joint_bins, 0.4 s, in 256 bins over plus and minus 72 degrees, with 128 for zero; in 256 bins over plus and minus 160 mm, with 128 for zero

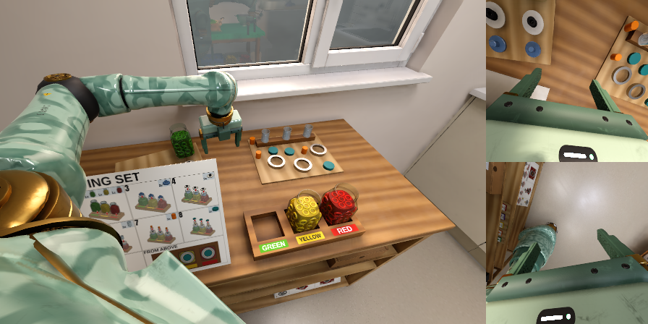R joints 57 89 -58 117 118 -102 60, 358 -444 170, 0 0 -100, 0 -100 0, 110. L joints 89 67 -88 108 108 -106 131, 466 382 175, 12 16 -98, 82 -57 1, 94. Torso joints 356. Base. Head 36 45. Camera 125 48 575, 57 42 -71, 59 -81 0

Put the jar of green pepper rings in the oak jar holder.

128 128 128 128 128 128 128 255 116 132 128 121 112 145 114 217 128 128 128 128 128 128
